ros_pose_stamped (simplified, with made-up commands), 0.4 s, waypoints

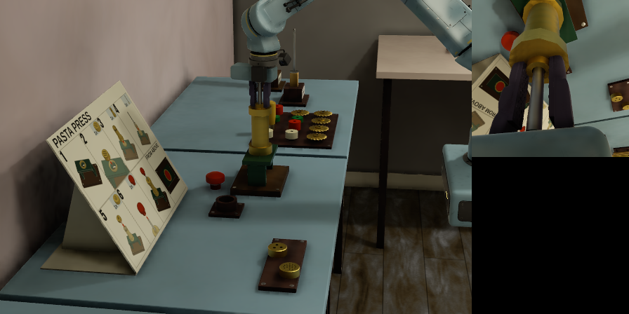R 609 24 208, 0 0 -100, -98 20 0, 21. Camera 332 1792 727, 18 -92 -34, -98 -19 -2
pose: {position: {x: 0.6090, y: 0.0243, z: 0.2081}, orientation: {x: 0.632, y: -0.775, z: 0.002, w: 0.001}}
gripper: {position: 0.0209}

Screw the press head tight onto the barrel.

pose: {position: {x: 0.6087, y: 0.0256, z: 0.2084}, orientation: {x: 0.635, y: -0.772, z: 0.002, w: 0.001}}
gripper: {position: 0.0324}
